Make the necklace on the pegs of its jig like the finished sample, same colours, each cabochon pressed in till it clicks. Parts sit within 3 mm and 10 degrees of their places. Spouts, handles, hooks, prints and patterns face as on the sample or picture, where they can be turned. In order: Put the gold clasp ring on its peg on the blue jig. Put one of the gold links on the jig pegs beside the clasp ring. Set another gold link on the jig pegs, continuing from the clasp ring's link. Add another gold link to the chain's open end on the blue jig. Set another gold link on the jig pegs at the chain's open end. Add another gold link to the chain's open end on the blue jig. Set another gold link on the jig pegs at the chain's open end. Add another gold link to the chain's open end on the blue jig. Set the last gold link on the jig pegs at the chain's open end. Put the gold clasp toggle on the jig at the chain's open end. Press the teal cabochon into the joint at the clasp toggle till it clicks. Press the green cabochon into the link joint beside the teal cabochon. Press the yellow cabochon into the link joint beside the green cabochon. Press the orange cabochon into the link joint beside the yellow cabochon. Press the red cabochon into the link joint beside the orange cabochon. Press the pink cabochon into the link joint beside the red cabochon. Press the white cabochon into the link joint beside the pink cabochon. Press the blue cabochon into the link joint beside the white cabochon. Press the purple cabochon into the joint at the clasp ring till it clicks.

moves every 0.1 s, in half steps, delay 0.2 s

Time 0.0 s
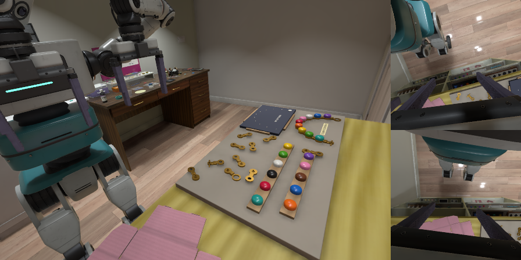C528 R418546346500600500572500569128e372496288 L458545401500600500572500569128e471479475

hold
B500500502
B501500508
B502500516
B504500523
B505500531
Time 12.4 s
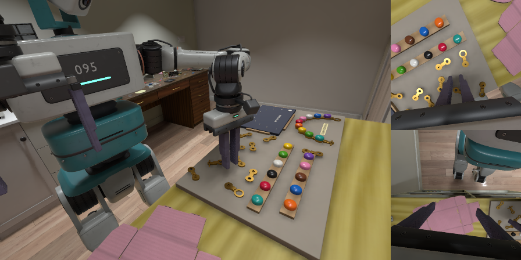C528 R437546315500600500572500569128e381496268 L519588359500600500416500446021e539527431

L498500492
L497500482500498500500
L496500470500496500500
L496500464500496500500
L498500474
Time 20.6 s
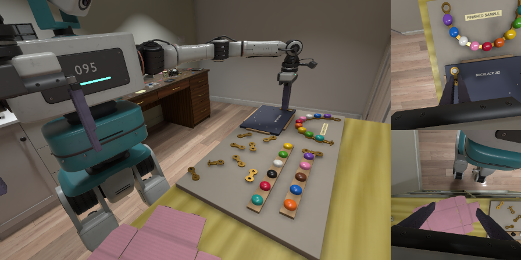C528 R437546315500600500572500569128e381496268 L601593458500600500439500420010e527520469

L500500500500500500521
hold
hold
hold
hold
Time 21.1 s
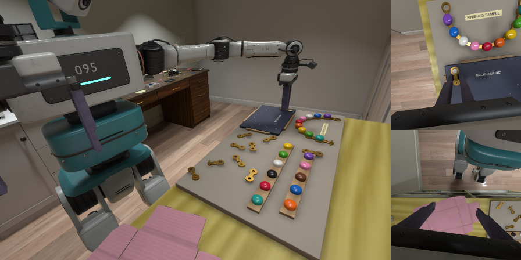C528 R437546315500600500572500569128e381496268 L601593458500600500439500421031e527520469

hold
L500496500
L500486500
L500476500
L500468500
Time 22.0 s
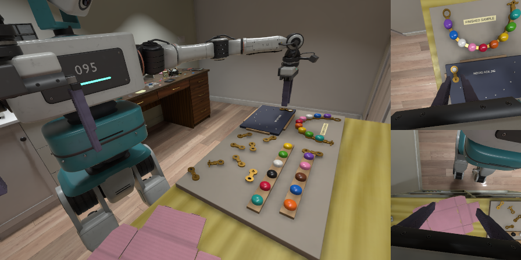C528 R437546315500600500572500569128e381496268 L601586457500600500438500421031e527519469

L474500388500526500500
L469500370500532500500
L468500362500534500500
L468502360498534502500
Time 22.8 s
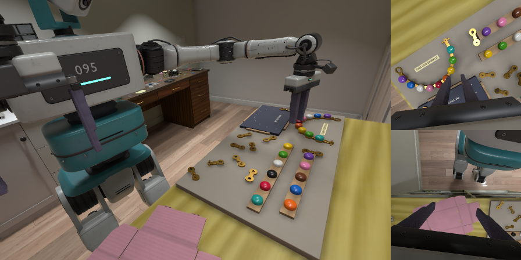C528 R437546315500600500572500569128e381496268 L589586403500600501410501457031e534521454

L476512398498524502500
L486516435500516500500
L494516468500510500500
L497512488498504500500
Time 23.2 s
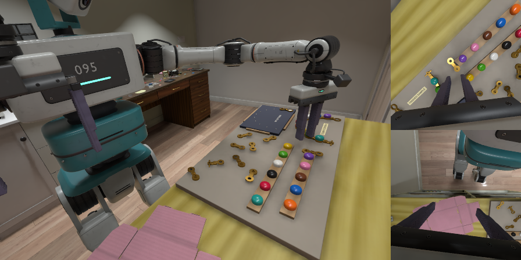C528 R437546315500600500572500569128e381496268 L584588380500600501403500474031e538523440

L500508498
L500504500
hold
hold
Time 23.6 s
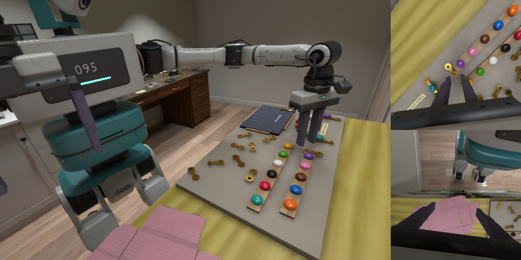C528 R437546315500600500572500569128e381496268 L584590379500600500403500476031e538524439

hold
L502510502
L502522500
L500528500
L500526500
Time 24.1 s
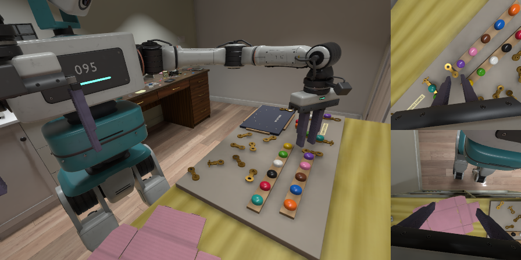C528 R437546315500600500572500569128e381496268 L584592379500600500403500476031e538525439

L500520500
L500514498500500500469
hold
hold
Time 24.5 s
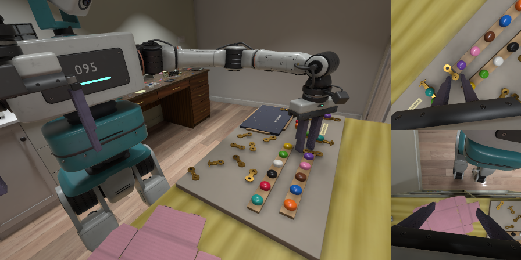C528 R437546315500600500572500569128e381496268 L584596379500600500403500475031e538526439

hold
hold
hold
L500498500
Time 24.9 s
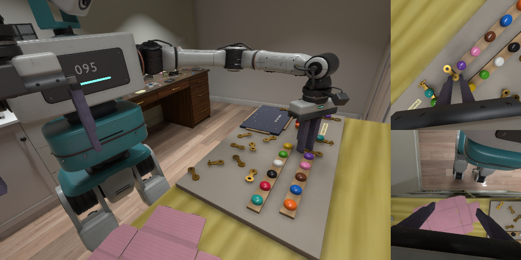C528 R437546315500600500572500569128e381496268 L584597379500600500403500476021e538526438

L500488500
L500476500
L500464502
L500456506
L501462518500498500500
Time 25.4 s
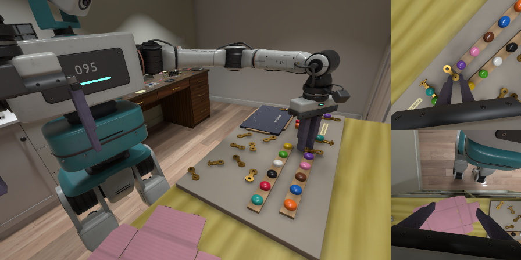C528 R437546315500600500572500569128e381496268 L584593379500600500403500476021e538525439

L504472536500494500500
L504486564500490500500
L507496591500486502500
L508500611500484502500
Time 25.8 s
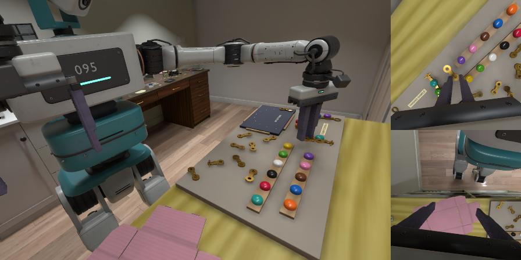C528 R437546315500600500572500569128e381496268 L584586385501600500404501473021e537522446

L507500623500482500500
L507500627500482500500
L509500627502482502500
L509500627502482502500
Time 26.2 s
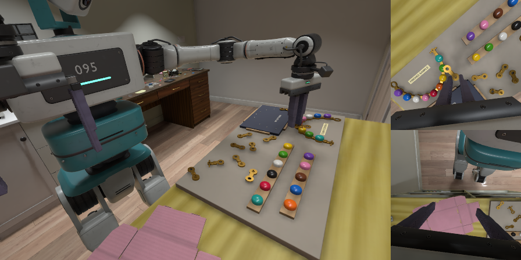C528 R437546315500600500572500569128e381496268 L586585410501600499408500460021e530520464

L509502627502482500500
L509500625500482498500
L509500623500482500500
L508504609500484500500
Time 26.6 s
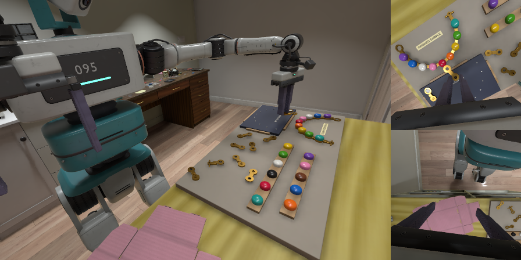C528 R437546315500600500572500569128e381496268 L587586438500600500414500448021e521517477

L505510592502486500500
L504514566502490500500
L504520540502494500500
L501520518
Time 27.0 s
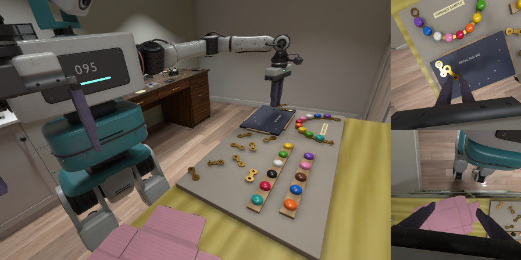C528 R437546315500600500572500569128e381496268 L589587461500600500421500438021e517515481

L502516506
L500508500500500498500
L500504498
hold
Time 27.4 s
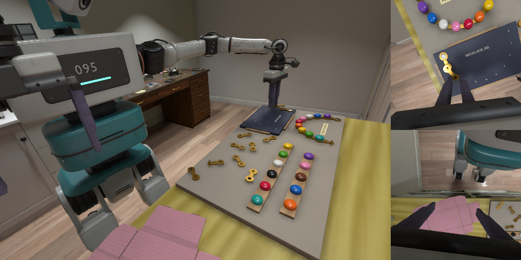C528 R437546315500600500572500569128e381496268 L589591464500600500422500437021e516515482

hold
hold
L500502500500504500500
L502506500500508500500
L502506500
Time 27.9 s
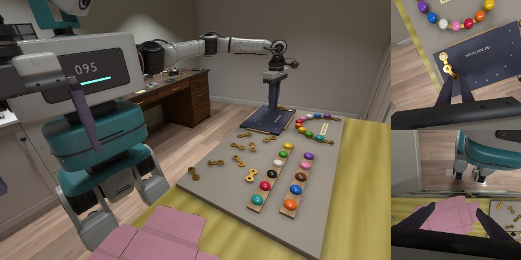C528 R437546315500600500572500569128e381496268 L589591464500600500422501437021e516515482

L500504500
L500504500
L500506500
L500508500
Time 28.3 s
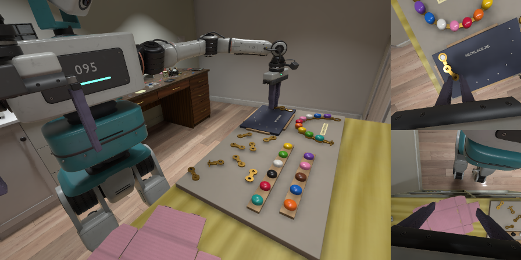C528 R437546315500600500572500569128e381496268 L589592464500600500420500440021e517515482

L500508500
hold
L500502500
hold
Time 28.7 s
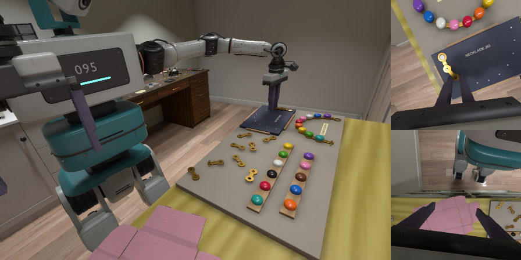C528 R437546315500600500572500569128e381496268 L589594464500600500420500440021e517515481

hold
L500502500500500500510
L500502500500500500508
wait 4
L500494500
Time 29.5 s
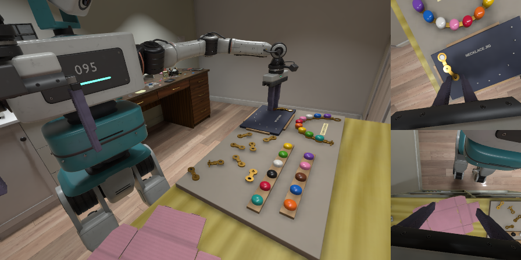C528 R437546315500600500572500569128e381496268 L589594464500600500420500440029e517515481

L500484500
L500474500
L500466500
L496468496500502502491
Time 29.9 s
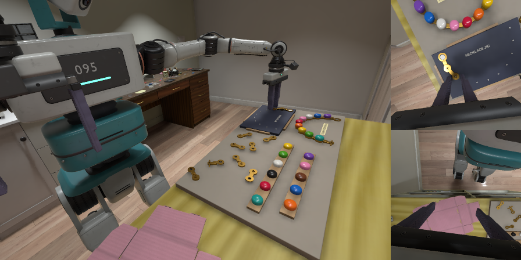C528 R437546315500600500572500569128e381496268 L589591464501600500420501440029e516515482

L493478488500504502500
L480488465500512500500
L462496438500520500500e487500515
L447500417500528500500e487502513
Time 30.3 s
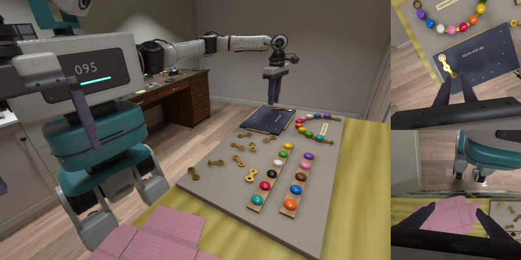C528 R438546315500600500572500569128e381496268 L587586460500600500417500444029e515514483

L440500402498532500500
L434500396498534502500
L432500392500536502500
L432500392500536502500
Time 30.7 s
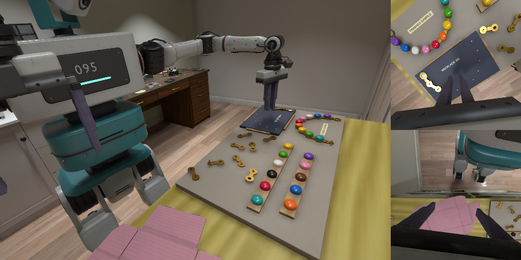C528 R437546315500600500572500569128e381496268 L574585440501600500407501464020e513514485

L432500392500534502500
L434500392498534502500
L434502392498536502500
L436502396500534502500
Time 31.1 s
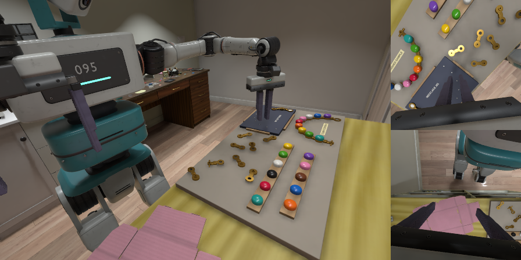C528 R437546315500600500572500569128e381496268 L559585416501600500400501491020e519516479

L439504404500532502500
L450508423498526502500
L467512450498518500500
L484512473
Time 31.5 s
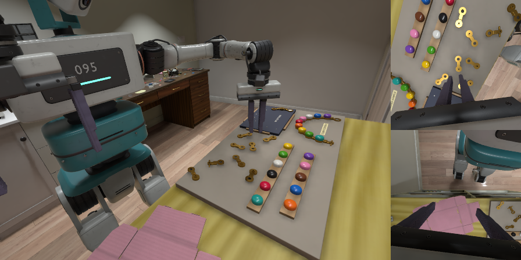C528 R437546315500600500572500569128e381496268 L546586395500600500401500515020e527520468

L495510490500502502500
L500508498
hold
hold
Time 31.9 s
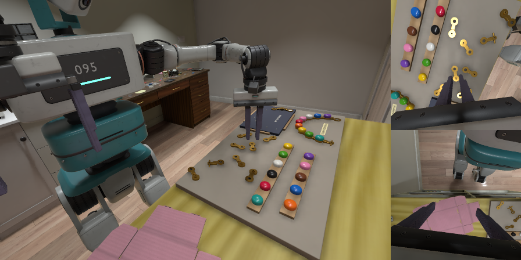C528 R437546315500600500572500569128e381496268 L544589392500600500402500519020e529521465

hold
L500510500500502500500
L500520498
L500526498e502496500
L502526500
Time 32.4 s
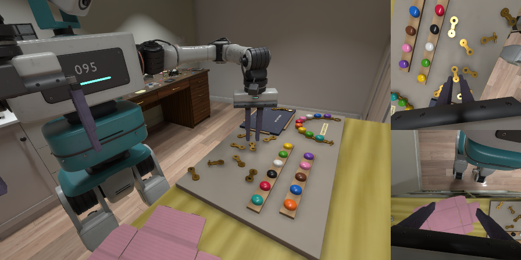C528 R437546315500600500572500569128e381496268 L544591392500600500402500519020e529522465

L502520500
L500514500500500500480
L500506500
hold
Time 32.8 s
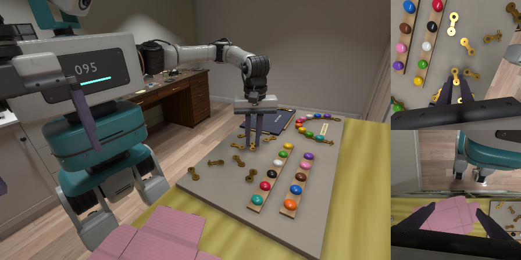C528 R437546315500600500572500569128e381496268 L544595392500600500402500520020e529522465

hold
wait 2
L500498500
L500490500
L500478500
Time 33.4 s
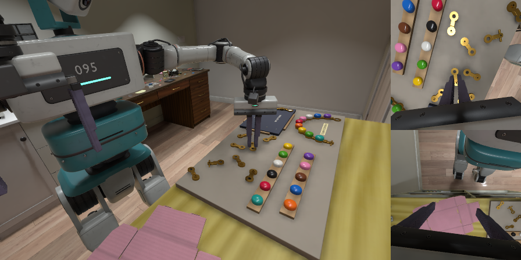C528 R437546315500600500572500569128e381496268 L544596392500600500402500519010e529522465

L500466502
L502460506500498500500
L511464519500486500500
L520476535500472500500
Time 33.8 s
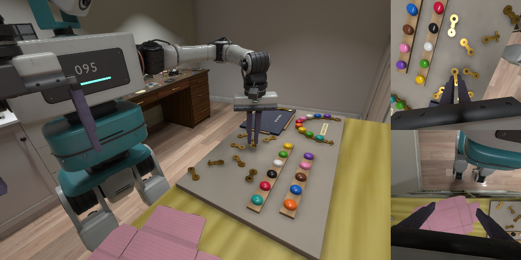C528 R437546315500600500572500569128e381496268 L545590392500600500402500519010e529520466

L536488564500454500500
L551496589500436500500
L562500610500420500500
L567502622500412500500
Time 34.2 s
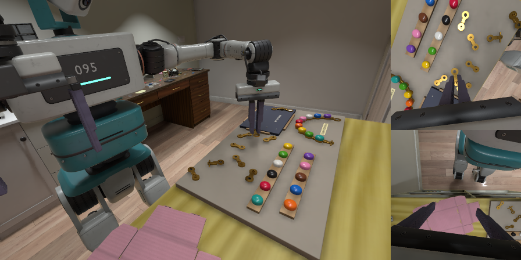C528 R437546315500600500572500569128e381496268 L551585403500600500400500492010e523518475

L569502626500410500500
L571500626502408498500
L571500624502408498500
L569500622502412498500e487502513
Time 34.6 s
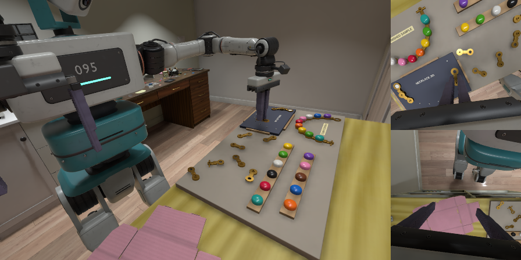C528 R437546315500600500572500569128e381496268 L565586430499600499428499431010e513513485

L562502610502422498500
L551506591502434500500
L536512564502452500500
L524518537502472498500
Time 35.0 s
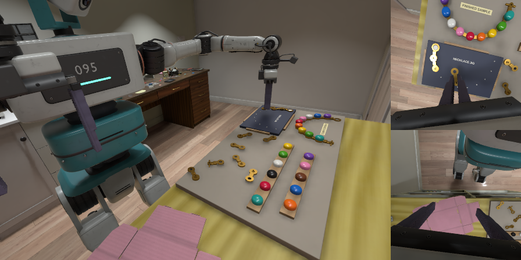C528 R437546315500600500572500569128e381496268 L580586455500600499484499401010e512514486

L511518517502488498500
L504514504
L502508500500500500500
L500504498
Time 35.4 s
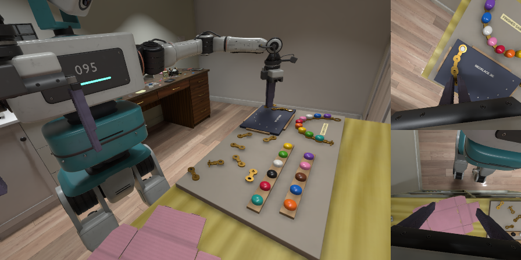C528 R437546315500600500572500569128e381496268 L584589463500600500503500400010e513514485

hold
hold
hold
L500504500
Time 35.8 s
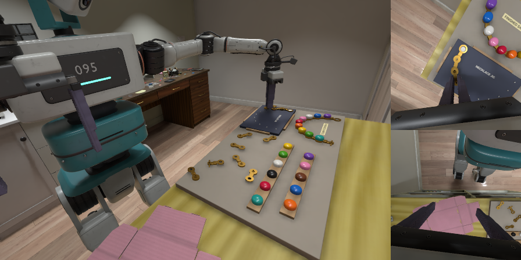C528 R437546315500600500572500569128e381496268 L584590463500600500503500400010e513514485

L502508500500498500500
L502510498
L500508498
L500506500
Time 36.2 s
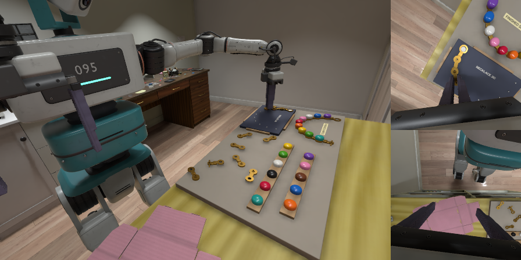C528 R437546315500600500572500569128e381496268 L584592462500600500504500400010e513514485

L500506500
hold
L500506500
hold
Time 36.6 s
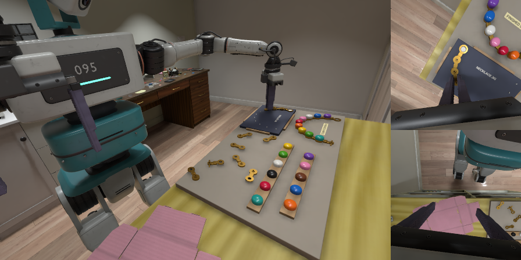C528 R437546315500600500572500569128e381496268 L584592462500600500504500400010e513514485

hold
L500500500
L500496500
L500494502
hold
L500500500
L500504500
